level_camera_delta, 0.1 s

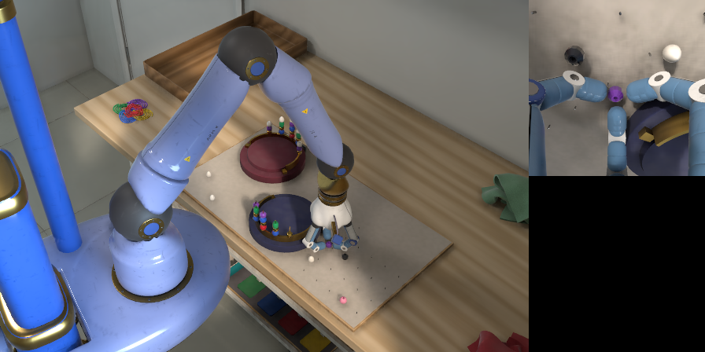R 131 1123 980, 0 100 0, -89 0 45, 21, tips 0 -18 133, 15 9 132, -16 9 133. Base. Camera 1141, -1 68 73, 100 1 0

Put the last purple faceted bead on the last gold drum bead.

R501506500500500500501t500500500i500500499m501499499
